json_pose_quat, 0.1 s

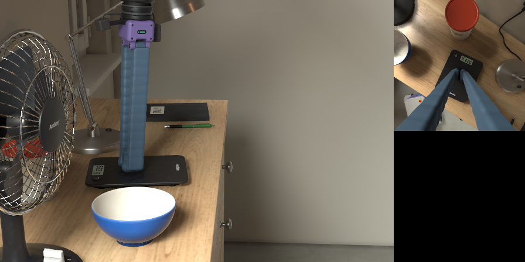R 597 -726 44, 7 -3 -100, -31 -95 0, 6. Camera 1371 399 539, -62 -72 -30, -76 65 -1
{"arm": {"position": [0.597, -0.726, 0.044], "rotation": [0.008, 0.987, -0.159, 0.036], "gripper": 0.006}}

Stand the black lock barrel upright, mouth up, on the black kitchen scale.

{"arm": {"position": [0.596, -0.726, 0.046], "rotation": [0.008, 0.987, -0.159, 0.037], "gripper": 0.004}}
